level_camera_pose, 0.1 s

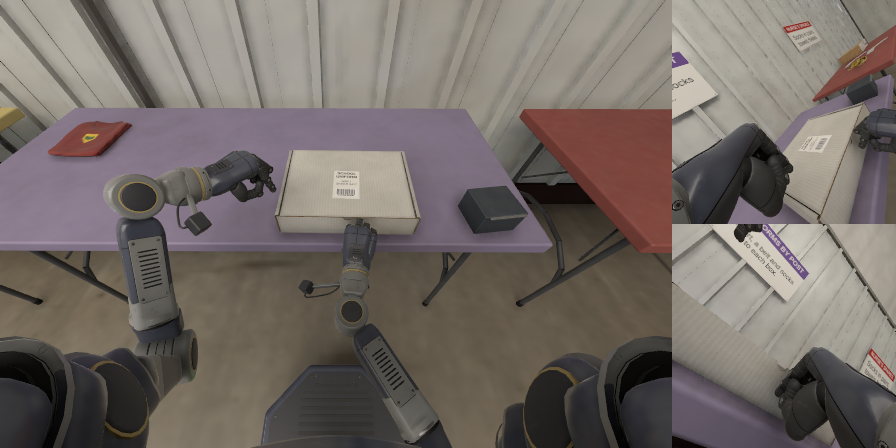R 49 520 383, 12 58 81, 8 -81 57, 0, tips 21 44 80, 18 47 124, 6 44 74, -10 40 66, -22 39 59. L -144 374 390, 39 84 38, -60 54 -59, 0, tips 21 -44 80, 18 -47 124, 6 -44 74, -10 -40 66, -22 -39 60. Base. Camera 560, 0 79 61, 100 0 0
R512630346512558581508419557000t500500500i500500500m500500500r500500500l500500500 L464594348539584538440554441000t500500500i500500500m500500500r500500500l500500500 B500500500

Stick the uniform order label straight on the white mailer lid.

R512630347t501499501m500500501
